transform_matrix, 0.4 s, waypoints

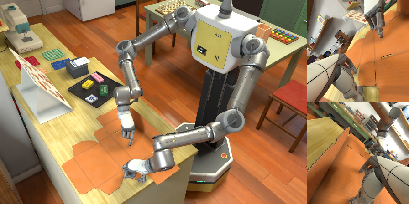R 677 -34 17, 15 -4 -99, 32 95 1, 55, tips 11 2 133, 13 99 135, 7 47 78, -11 44 70. L 807 172 7, 19 -6 -98, -45 88 -14, 26, tips 15 -21 122, 17 -80 124, 7 -47 80, -11 -43 72. Camera 1231 710 1096, -52 -53 -67, -74 68 4
right matrix: -0.936 0.317 0.151 0.677 0.314 0.948 -0.045 -0.034 -0.158 0.005 -0.987 0.017; gripper: 0.055; thumb: 0.011 0.002 0.133; index: 0.013 0.099 0.135; middle: 0.007 0.047 0.078; ring: -0.011 0.044 0.070
left matrix: -0.876 -0.445 0.187 0.807 -0.462 0.885 -0.057 0.172 -0.140 -0.137 -0.981 0.007; gripper: 0.026; thumb: 0.015 -0.021 0.122; index: 0.017 -0.080 0.124; middle: 0.007 -0.047 0.080; ring: -0.011 -0.043 0.072

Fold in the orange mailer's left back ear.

right matrix: -0.941 0.314 0.130 0.674 0.310 0.949 -0.047 -0.036 -0.138 -0.004 -0.990 -0.004; gripper: 0.052; thumb: 0.011 0.004 0.134; index: 0.016 0.098 0.135
left matrix: -0.876 -0.446 0.184 0.808 -0.463 0.885 -0.058 0.168 -0.137 -0.136 -0.981 0.010; thumb: 0.015 -0.022 0.122; index: 0.017 -0.081 0.123; middle: 0.007 -0.047 0.081
